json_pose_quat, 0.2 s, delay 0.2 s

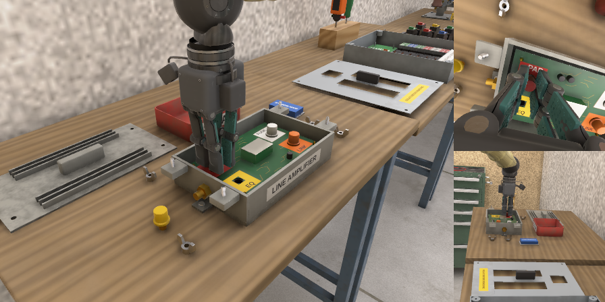R 723 -141 56, -1 0 -100, -21 -98 0, 14. Camera 466 252 352, 44 -73 -52, -86 -51 -1
{"arm": {"position": [0.723, -0.141, 0.056], "rotation": [0.002, -0.994, 0.105, 0.005], "gripper": 0.014}}

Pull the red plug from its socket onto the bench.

{"arm": {"position": [0.738, -0.144, 0.098], "rotation": [0.001, -0.994, 0.105, 0.001], "gripper": 0.000}}
